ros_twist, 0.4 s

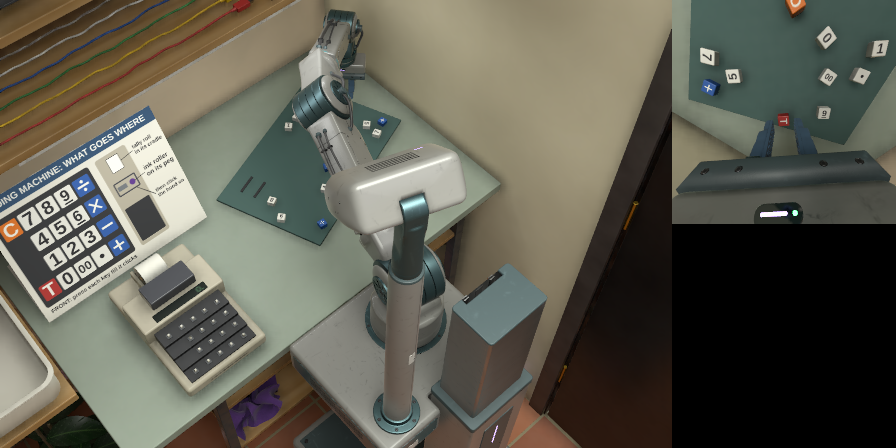R 645 -331 49, 1 0 -100, 70 71 1, 28. Base. Camera -530 623 1674, 45 -35 -82, -65 -76 -3

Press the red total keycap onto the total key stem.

twist: {linear: {x: 0.003, y: -0.003, z: -0.044}, angular: {x: 0.00, y: 0.00, z: -0.01}}
gripper: {position: 0.028}
cmd_vel: {linear: {x: 0.000, y: 0.000}, angular: {z: 0.000}}
